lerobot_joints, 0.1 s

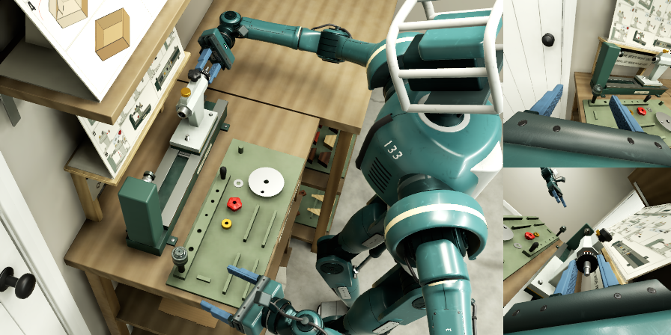R joints 34 50 -19 58 141 -87 29, 526 -345 211, 28 96 0, 48 -14 87, 37. L joints -30 80 3 131 -16 -10 -97, 445 257 196, 83 -49 -26, -51 -86 -1, 86. Torso joints 451. Base. Camera 406 776 1324, -1 -59 -80, -100 -3 4
{"right_j1.pos": 33.7, "right_j2.pos": 49.9, "right_j3.pos": -18.7, "right_j4.pos": 58.4, "right_j5.pos": 141.2, "right_j6.pos": -86.7, "right_j7.pos": 29.5, "right_grip.pos": 33, "left_j1.pos": -29.6, "left_j2.pos": 80.1, "left_j3.pos": 3.2, "left_j4.pos": 130.7, "left_j5.pos": -16.2, "left_j6.pos": -10.1, "left_j7.pos": -96.7, "left_grip.pos": 78, "t1.pos": 451.4, "forward.pos": 0.0, "left.pos": 0.0, "turn_left.pos": 0.0}

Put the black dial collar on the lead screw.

{"right_j1.pos": 33.7, "right_j2.pos": 49.9, "right_j3.pos": -18.7, "right_j4.pos": 58.4, "right_j5.pos": 141.3, "right_j6.pos": -86.7, "right_j7.pos": 29.5, "right_grip.pos": 45, "left_j1.pos": -29.6, "left_j2.pos": 80.1, "left_j3.pos": 3.2, "left_j4.pos": 130.7, "left_j5.pos": -16.2, "left_j6.pos": -10.1, "left_j7.pos": -96.7, "left_grip.pos": 78, "t1.pos": 451.4, "forward.pos": 0.0, "left.pos": 0.0, "turn_left.pos": 0.0}
